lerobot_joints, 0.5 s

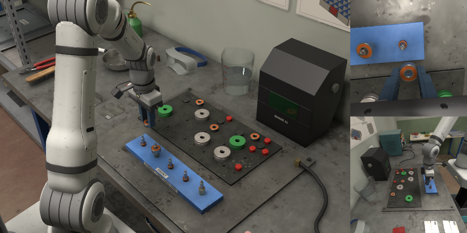R joints -28 21 119 0 39 34, 456 206 1005, 1 0 -100, 11 99 0, 27. Torso joints 559. Base. Camera -208 -612 1823, 55 57 -61, 69 -72 -5
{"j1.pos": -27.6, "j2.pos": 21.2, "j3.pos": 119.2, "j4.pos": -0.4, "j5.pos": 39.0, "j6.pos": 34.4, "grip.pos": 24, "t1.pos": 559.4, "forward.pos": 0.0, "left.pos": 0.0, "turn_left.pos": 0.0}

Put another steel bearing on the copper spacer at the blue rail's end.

{"j1.pos": -29.0, "j2.pos": 17.8, "j3.pos": 124.6, "j4.pos": -0.2, "j5.pos": 37.3, "j6.pos": 35.7, "grip.pos": 14, "t1.pos": 559.4, "forward.pos": 0.0, "left.pos": 0.0, "turn_left.pos": 0.0}
